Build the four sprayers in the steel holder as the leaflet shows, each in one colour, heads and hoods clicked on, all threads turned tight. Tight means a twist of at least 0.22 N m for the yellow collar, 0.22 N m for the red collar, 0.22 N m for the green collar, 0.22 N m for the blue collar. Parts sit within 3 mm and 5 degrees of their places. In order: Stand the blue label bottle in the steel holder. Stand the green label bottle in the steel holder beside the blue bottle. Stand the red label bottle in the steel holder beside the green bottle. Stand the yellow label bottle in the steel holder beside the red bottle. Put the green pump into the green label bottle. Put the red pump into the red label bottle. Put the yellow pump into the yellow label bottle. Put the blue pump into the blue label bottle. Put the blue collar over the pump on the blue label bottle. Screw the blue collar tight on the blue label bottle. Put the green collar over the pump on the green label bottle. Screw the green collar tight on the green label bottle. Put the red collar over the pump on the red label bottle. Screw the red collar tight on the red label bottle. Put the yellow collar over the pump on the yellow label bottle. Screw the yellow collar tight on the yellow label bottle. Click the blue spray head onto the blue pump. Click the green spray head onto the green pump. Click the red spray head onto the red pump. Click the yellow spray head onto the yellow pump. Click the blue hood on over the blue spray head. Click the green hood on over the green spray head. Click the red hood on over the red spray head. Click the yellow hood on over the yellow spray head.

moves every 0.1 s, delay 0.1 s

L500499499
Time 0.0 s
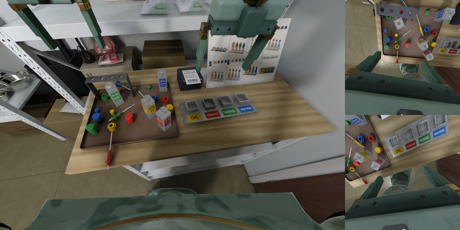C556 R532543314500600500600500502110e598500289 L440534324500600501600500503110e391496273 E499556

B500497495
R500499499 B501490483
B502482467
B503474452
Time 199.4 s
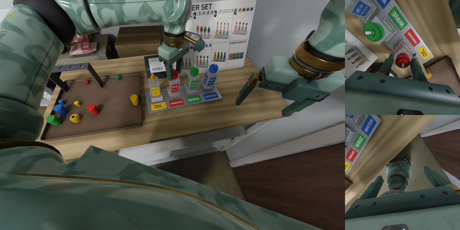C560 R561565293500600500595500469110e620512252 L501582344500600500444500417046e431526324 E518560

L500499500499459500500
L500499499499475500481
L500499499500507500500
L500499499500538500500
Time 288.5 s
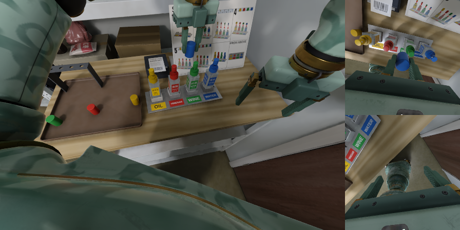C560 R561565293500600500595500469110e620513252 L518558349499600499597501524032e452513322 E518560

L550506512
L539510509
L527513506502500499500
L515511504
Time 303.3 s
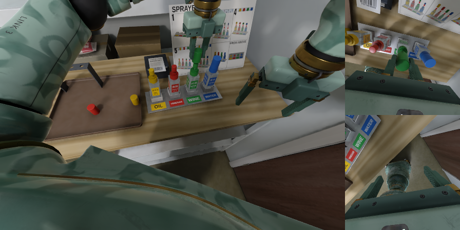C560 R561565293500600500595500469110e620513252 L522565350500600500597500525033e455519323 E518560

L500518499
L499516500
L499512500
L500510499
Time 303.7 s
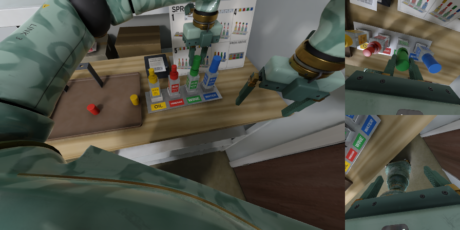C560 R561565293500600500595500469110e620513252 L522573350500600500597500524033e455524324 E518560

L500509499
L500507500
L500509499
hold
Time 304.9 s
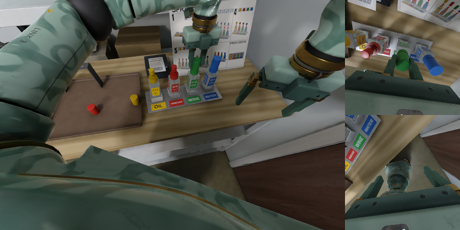C560 R561565293500600500595500469110e621513252 L522574350500600500597500525033e455525324 E518560

L500501499
L500504499500500499515
hold
hold
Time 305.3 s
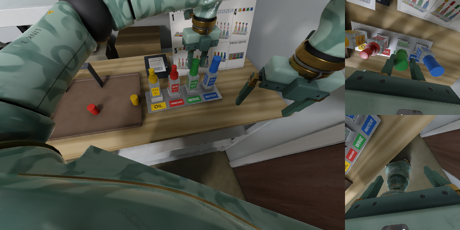C560 R561565293500600500595500469110e620513252 L522575350500600500597500525048e455526324 E518560

hold
L499499500
L499493500
L499484499
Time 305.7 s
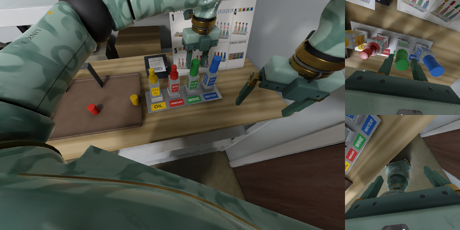C560 R561565293500600500595500469110e620513252 L522575350500600500597500525048e455526324 E518560

L498471498
L493463497
L477469493
L459482488
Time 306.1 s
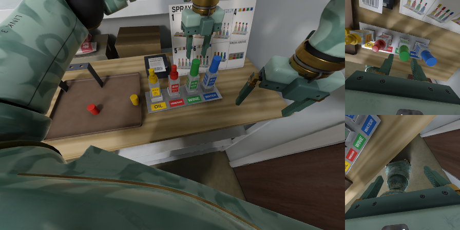C560 R561565293500600500595500469110e620513252 L519562349501600501597499525048e453519323 E518560

L447492485
L441498483499501501500
L439502482e441505492
L440505482
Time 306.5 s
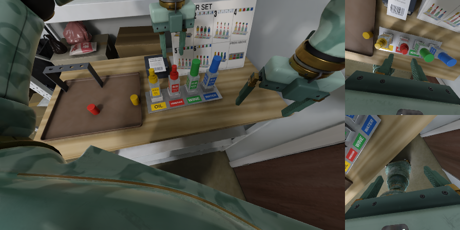C560 R561565293500600500595500469110e621513251 L496559342501600501597499524048e431515322 E518560

L440509482
L440510482
L440512482
L441514482
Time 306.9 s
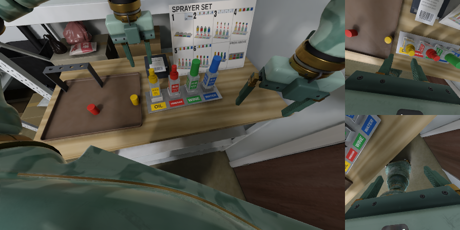C560 R561565293500600500595500469110e621513251 L470562334501600501597499524048e405519314 E518560

L441517483
L442519483
L443521483499500500500
L444523483
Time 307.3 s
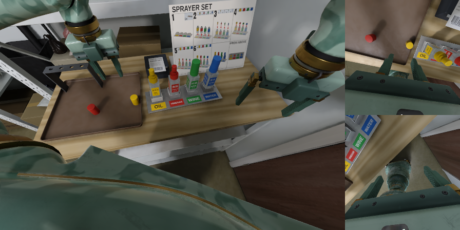C560 R561565293500600500595500469110e621513251 L444570327501600500597499524048e382526297 E518560

L445527484
L448531485500500501500
L454536486
L462539488
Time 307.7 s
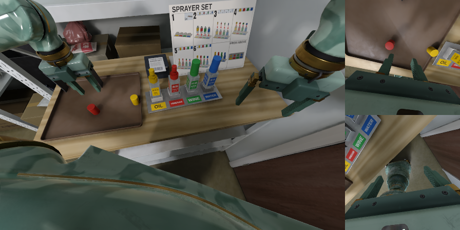C560 R561565293500600500595500469110e621513252 L421583320501600500597499524048e368533274 E518560

L475534492
L486527496
L494517498e498505495
L499509499
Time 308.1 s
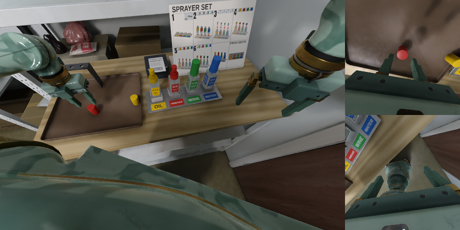C560 R561565293500600500595500469110e621513252 L411597317500600499597500524048e365535262 E518560

L500503500
hold
hold
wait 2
L501504501
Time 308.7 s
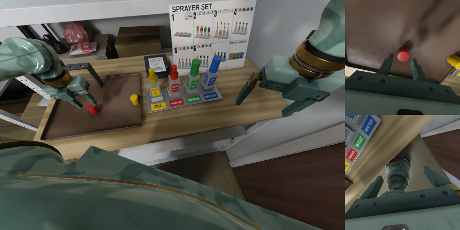C560 R561565293500600500595500469110e621513252 L411599317500600500597500524048e365536261 E518560

L501509502501500500500
L500515502
L500518500
L500515499
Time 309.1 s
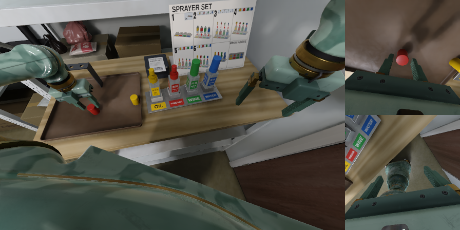C560 R561565293500600500595500469110e621513252 L411604318500600500597500524048e365536263 E518560

L500510500
L500506500
L500504499
hold
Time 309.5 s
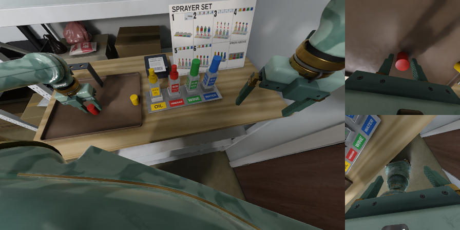C560 R561565293500600500595500469110e621513252 L411608317500600500597500524048e366536264 E518560

L500500500
hold
L500499500500499500460
L500499499500499500460
L500500499500500500464
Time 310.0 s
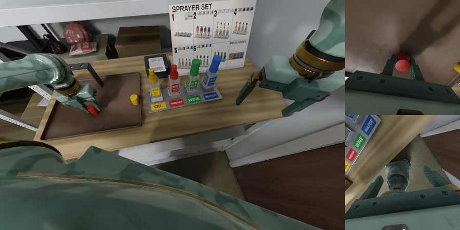C560 R561565293500600500595500469110e621513252 L411609317500600500597500524032e366536264 E518560

L500500500
hold
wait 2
L500495500
L500489500
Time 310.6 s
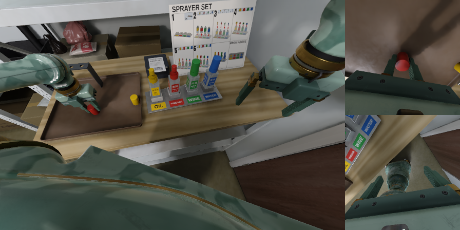C560 R561565293500600500595500469110e621513252 L411608317500600500597500524032e366536264 E518560

L501480500
L504471500
L513459503
L524452507
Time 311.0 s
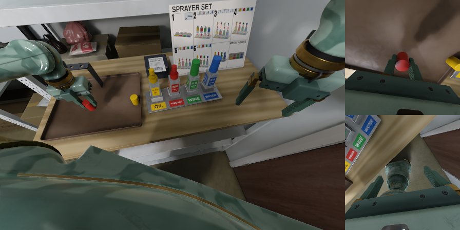C560 R561565293500600500595500469110e621513252 L412598318500600501597499524033e365535263 E518560

L536453510
L546458513
L552465515
L555470516e532485557
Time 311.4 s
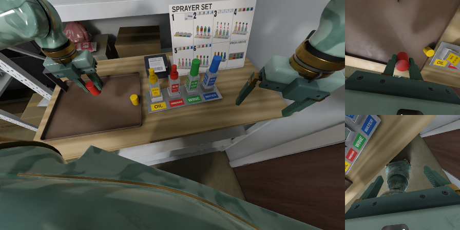C560 R561565293500600500595500469110e621513252 L429578323500600501597500525032e370533278 E518560

L557474516e539479554
L558478516500500500500
L560482517
L561484518
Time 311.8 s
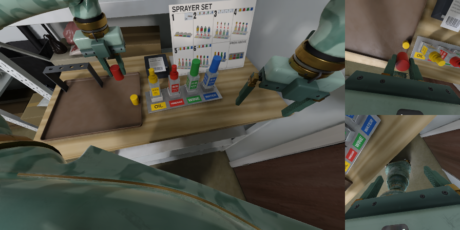C560 R561565293500600500595500469110e620513252 L455567331500600500597500525032e386525302 E518560

L561487517
L561490517
L561494517
L558498517
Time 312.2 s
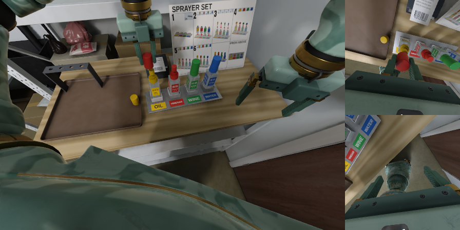C560 R561565293500600500595500469110e620513252 L481562339499600500597501525032e410518317 E518560

L547504513e546504513
L533507509
L518507505
L507506502
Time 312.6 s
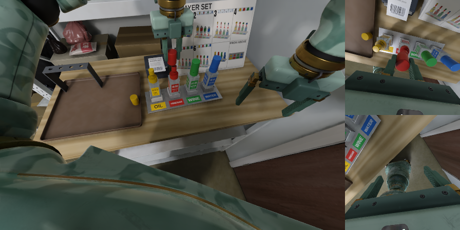C560 R561565292500600500595500469110e620512251 L499563344500600500597500525033e430517323 E518560

L501504501
hold
hold
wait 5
L500499499
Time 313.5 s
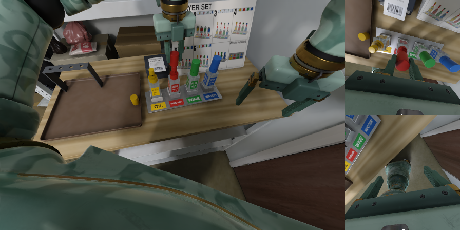C560 R561565293500600500595500469110e620513251 L500565345500600501597500525033e432519323 E518560

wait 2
L500504499
L500509498
L500515499
L500518500
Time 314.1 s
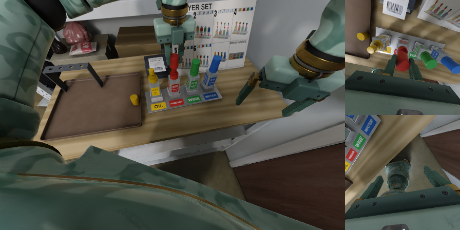C560 R561565293500600500595500469110e620513252 L501568345500600501597500525033e432520324 E518560

L500516499
L500512499
L500510499
L500509499
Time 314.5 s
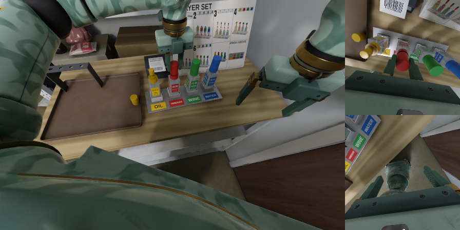C560 R561565293500600500595500469110e620513252 L501575345500600500597500524033e432524324 E518560

L500508500
L500510500
hold
hold
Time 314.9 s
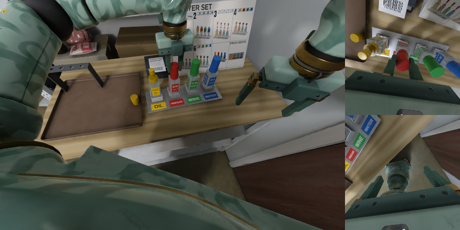C560 R561565293500600500595500469110e621513252 L501576345501600501597499524033e432525325 E518560

L499504500
L499499500
L500496500
L500495499
L500495499
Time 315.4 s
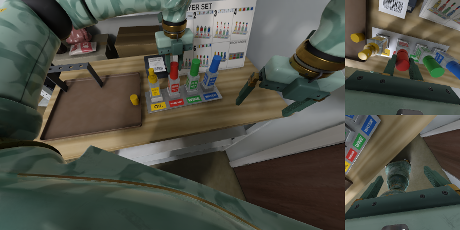C560 R561565292500600500595500469110e620512251 L501575345500600500597500524033e431525324 E518560

hold
hold
hold
L500501499
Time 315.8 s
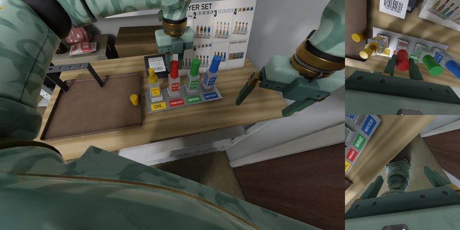C560 R561565292500600500595500469110e620512251 L501574345500600501597500525033e432524324 E518560

L500504499500500500515
hold
hold
hold
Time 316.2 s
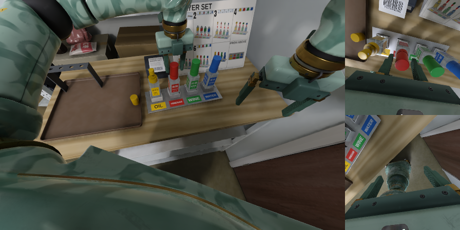C560 R561565292500600500595500469110e620512251 L501575345500600500597500524048e432525324 E518560

L499498499
L499493500
L499486500500501500500
L497473498500507500500e499488498
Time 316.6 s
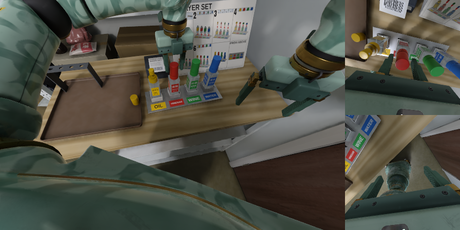C560 R561565292500600500595500469110e620513251 L501574345500600500597500525048e431524324 E518560

L491463497500514500500e496484497
L477466493500519500500e481485494
L462478489500524500500e467494492
L451495487500527500500e456510490
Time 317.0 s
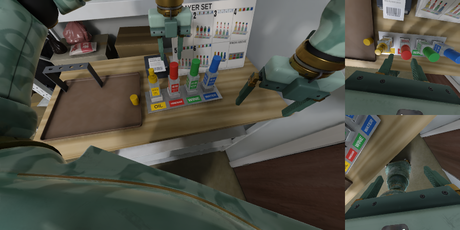C560 R561565293500600500595500469110e620513252 L495561343500600501600500506048e427518322 E518560

L447512485500529501500
L449526485499530501500
L453535486499530500500
L458542488500529500500
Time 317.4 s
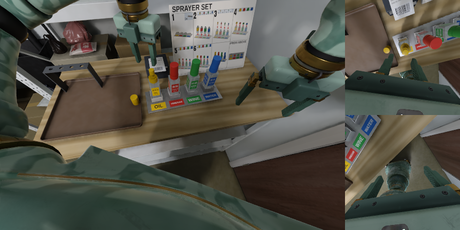C560 R561565293500600500595500469110e621513251 L474564337501600501593500463048e407526317 E518560

L464546489500529501500
L473548491500528501500
L480548493500526500500
L488540496500520500500
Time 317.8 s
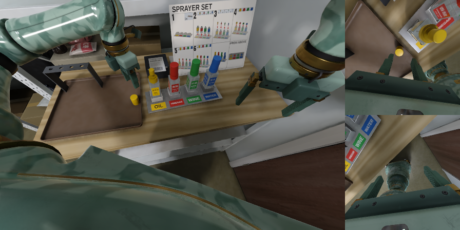C560 R561565293500600500595500469110e621513252 L458584332500600501568500426048e392540307 E518560

L494528498500514500500
L499516499500508500500
L500508500
hold
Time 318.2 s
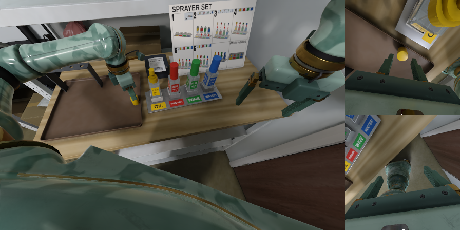C560 R561565293500600500595500469110e621513251 L455598331500600500548500413048e389547303 E518560

hold
L500499499
hold
hold
L500507500
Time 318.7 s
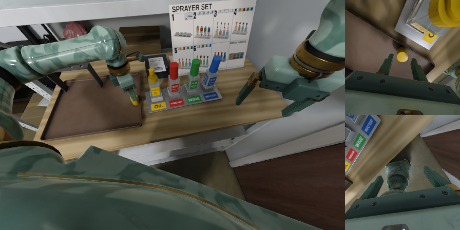C560 R561565293500600500595500469110e621513252 L455599331500600500548500413048e389548303 E518560

L500514500
L500518500
L500518499
L500514499
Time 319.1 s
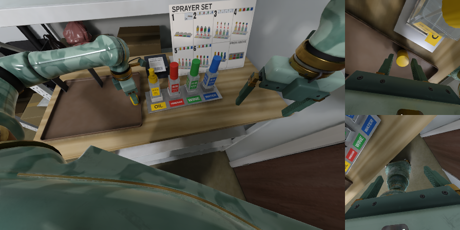C560 R561565293500600500595500469110e621513252 L455605331500600500549500413048e389550302 E518560

L500508500
hold
hold
L500499499500500500460
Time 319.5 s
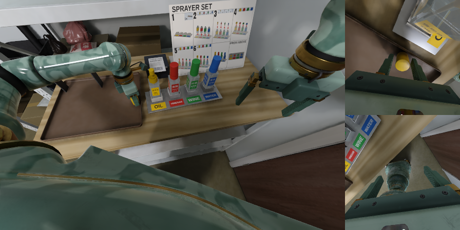C560 R561565293500600500595500469110e621513252 L455609331500600500548500413048e389552302 E518560

L500499499500500500460
L500500500500500500461
hold
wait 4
L500496499
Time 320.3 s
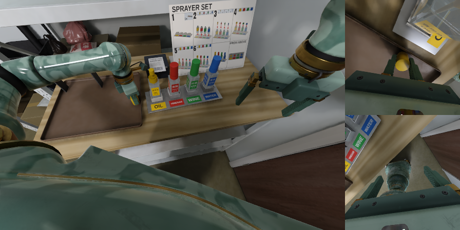C560 R561565293500600500595500469110e621513252 L455609331500600500548500413033e389552302 E518560

L500491499
L500484500500499500500
L500476500500497500500
L502464500500490500500
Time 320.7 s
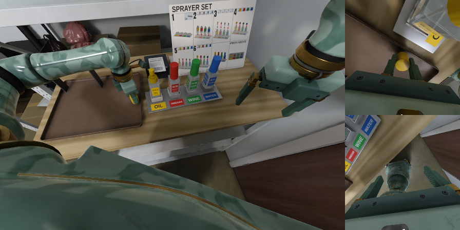C560 R561565293500600500595500469110e621513252 L455605331500600500549500413033e389550302 E518560

L505454501500482500500
L510448503500478501500
L516446505499477501500
L523448507499476501500
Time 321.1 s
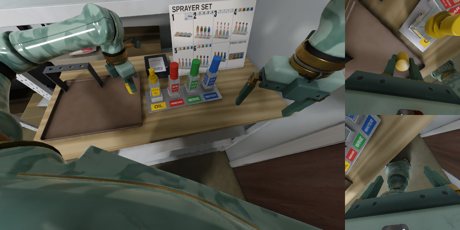C560 R561565293500600500595500469110e621513252 L457586332500600501568501427033e391541306 E518560

L529453509500476501500
L535462511500478500500
L536473511500481500500
L529490508500485500500
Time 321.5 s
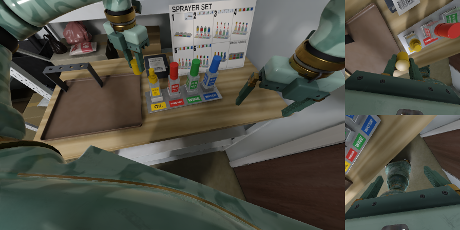C560 R561565293500600500595500469110e620513252 L470565336500600500590500456033e403527315 E518560

L520503506501490499500e517502508
L509507503501495499500e507507504
L502506500500498500500e503506502
L500503499500499500500e499503500
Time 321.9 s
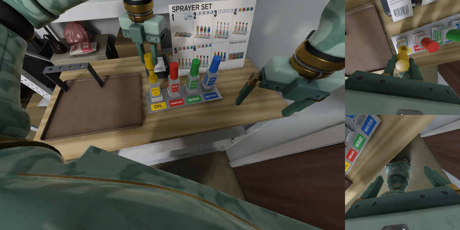C560 R561565293500600500595500469110e620513251 L479564339500600500596501471033e412525319 E518560

hold
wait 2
L500499500
hold
hold
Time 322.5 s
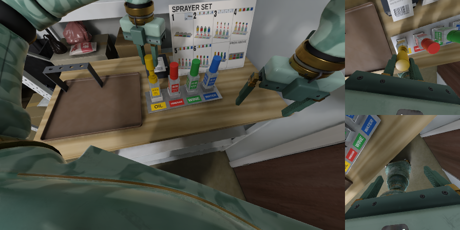C560 R561565293500600500595500469110e621513252 L479565339500600500596500472033e412525319 E518560

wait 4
L500504499
L500509498500500499500
L500515499
L500519499
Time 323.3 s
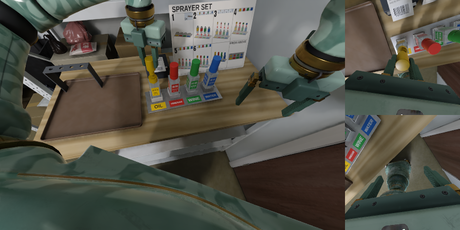C560 R561565293500600500595500469110e620513252 L479567339500600500596500472033e412527319 E518560

L500517499
L500512499
L499509500
L499509500
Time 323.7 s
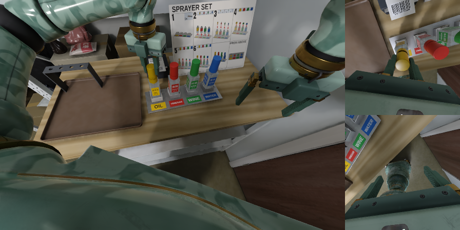C560 R561565293500600500595500469110e620513251 L479574339500600500596500472033e411531319 E518560

L500508499
L500510499
L500510500
hold
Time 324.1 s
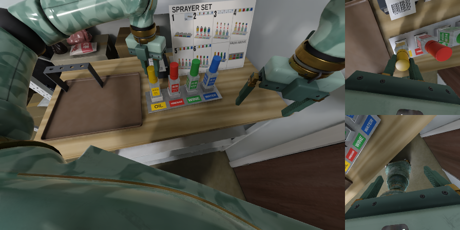C560 R561565293500600500595500469110e621513252 L479576340500600501596500472033e411532320 E518560

L500504499
L500499499
L500496500
L500495499
